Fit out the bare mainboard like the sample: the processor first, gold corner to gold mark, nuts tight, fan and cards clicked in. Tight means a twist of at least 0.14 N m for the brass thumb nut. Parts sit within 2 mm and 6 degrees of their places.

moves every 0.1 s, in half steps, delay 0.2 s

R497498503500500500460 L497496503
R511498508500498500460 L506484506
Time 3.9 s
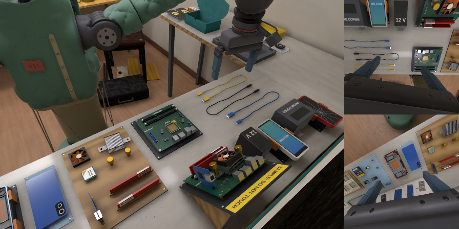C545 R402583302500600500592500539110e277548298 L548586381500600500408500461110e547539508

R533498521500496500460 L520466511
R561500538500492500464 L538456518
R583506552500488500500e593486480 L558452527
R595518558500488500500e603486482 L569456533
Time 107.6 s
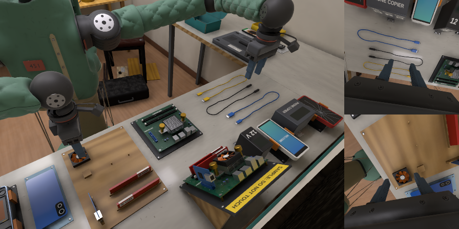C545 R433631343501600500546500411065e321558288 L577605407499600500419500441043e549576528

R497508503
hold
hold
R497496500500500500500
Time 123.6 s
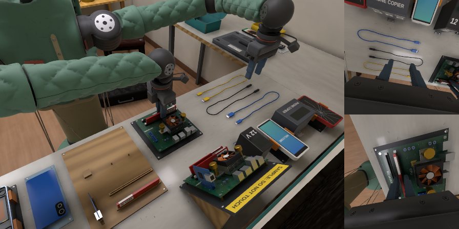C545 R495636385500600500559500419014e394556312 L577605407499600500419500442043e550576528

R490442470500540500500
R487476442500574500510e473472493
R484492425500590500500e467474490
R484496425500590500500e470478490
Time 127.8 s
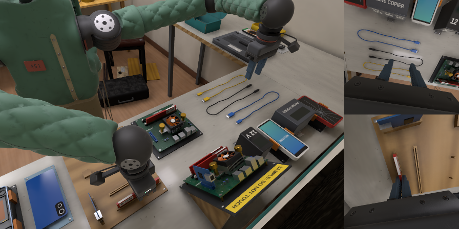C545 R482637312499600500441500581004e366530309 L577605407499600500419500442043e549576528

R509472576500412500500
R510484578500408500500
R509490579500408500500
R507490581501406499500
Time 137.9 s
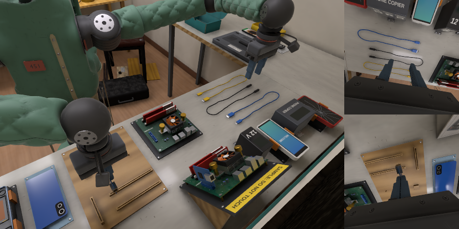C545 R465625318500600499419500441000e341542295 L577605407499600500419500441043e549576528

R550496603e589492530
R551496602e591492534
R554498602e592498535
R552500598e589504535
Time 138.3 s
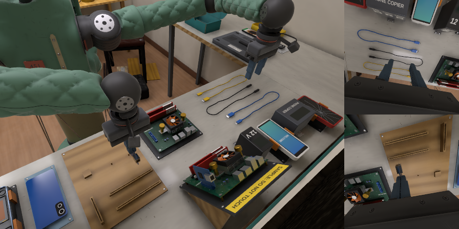C545 R476625340500600499419499441000e357539301 L577605407499600500419500442043e549576528

R542502582e576506531
R528502559
R511504531
R501506510
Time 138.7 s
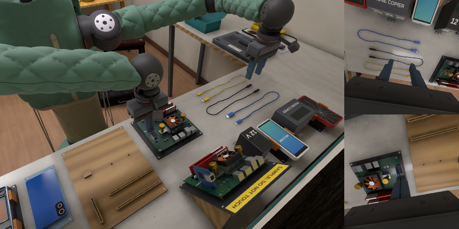C545 R487626359500600499419499441000e374537309 L577605407499600500419500442043e549576528

R497506500
R497504500
hold
R499500501
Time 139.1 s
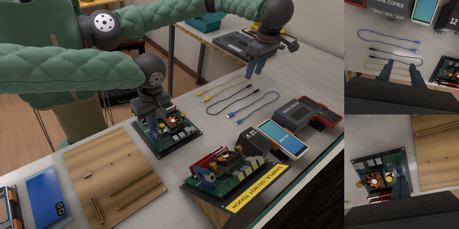C545 R488627361500600500419500441000e377537310 L577605407500600500419500442043e550576528

hold
hold
hold
R496500501
R496504501
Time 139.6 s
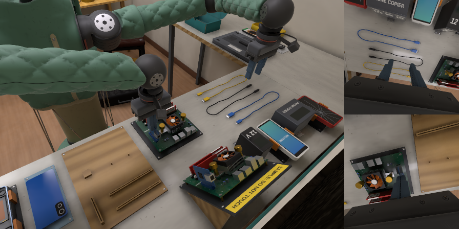C545 R488628362500600500419500441000e378538310 L577605407499600500419500442043e549576528

R497506500
R497506500
R497512503
R497520503
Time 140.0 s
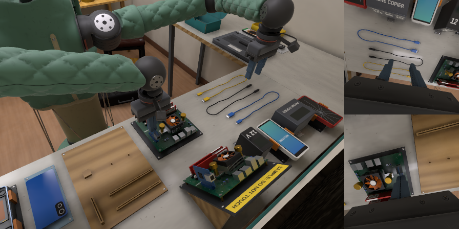C545 R488629361500600500419500441000e378538310 L577605407499600500419500442043e549576528

R496528501
R497538500
R497540500
hold
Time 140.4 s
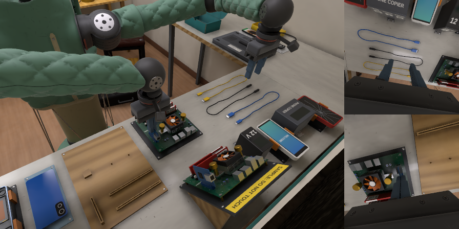C545 R488630362501600499419500441000e378539309 L577604408500600500419500442043e550576528

hold
hold
R496524501
R496512501
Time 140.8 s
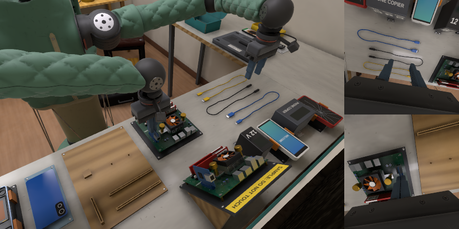C545 R488631361501600499419500441000e379540309 L577605407500600500419500442043e550576527

R496502501
R496494501
hold
hold
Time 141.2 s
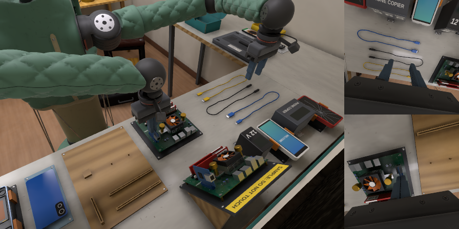C545 R488631361500600499419500441000e378539310 L577605407499600500419500442043e550576527

R497492503
hold
R497492503500500500516
hold
hold
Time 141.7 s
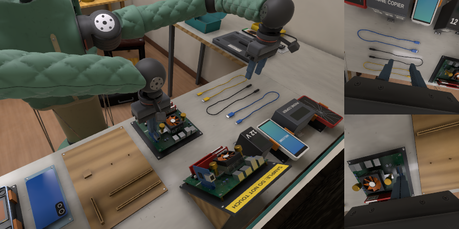C545 R488631361500600499419500441000e378539310 L577605407499600500419500442043e549576528

hold
R497500500
hold
hold
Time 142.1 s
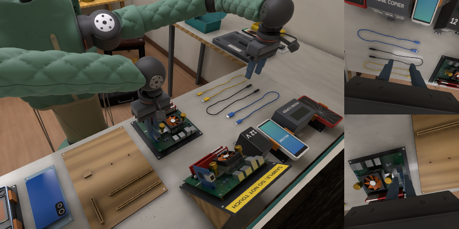C545 R488630362500600499419500441016e378539310 L577605407500600500419500442043e549576528

hold
hold
R496480501
R496458501
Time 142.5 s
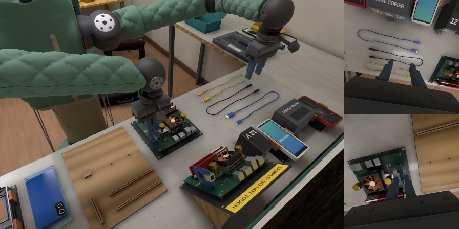C545 R488630362500600499419500441016e378539310 L577605407499600500419500442043e549576528

R494428503
R490406507500500500540
R476392518500500500540
R462400530500500500540e476454516
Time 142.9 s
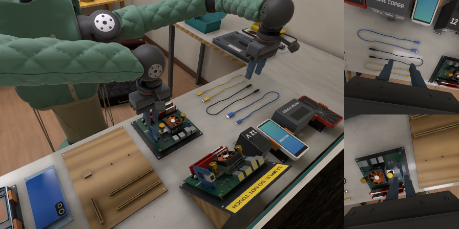C545 R488619362500600499419500441016e376535310 L577605407499600500419500442043e549576528

R458438534500500500527e480468511
R460480531e492488503
R476498518e503502500
Re508508500
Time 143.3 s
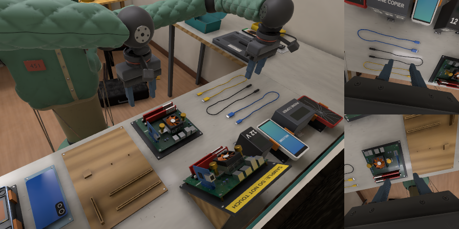C545 R480602368501600499419500441060e369525313 L577605408500600500419500442043e549576528

hold
hold
hold
hold
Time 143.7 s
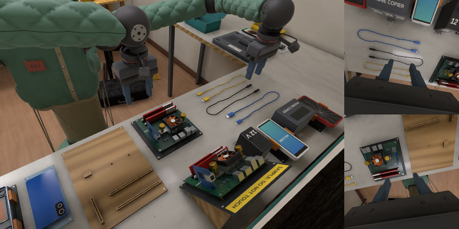C545 R479603369500600499419500441060e367524313 L577605407499600500419500442043e550576528

hold
hold
hold
hold
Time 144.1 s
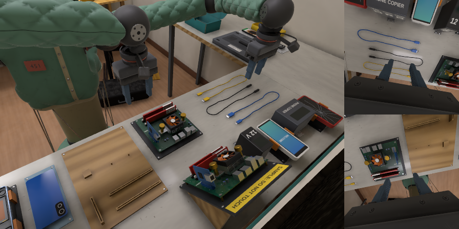C545 R478603369500600499419500441060e367524313 L577605407499600500419500442043e550576528

hold
hold
hold
hold
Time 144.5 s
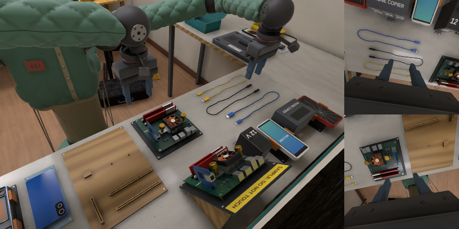C545 R479603369500600499419500441060e367524313 L577605407499600500419500442043e550576528

done
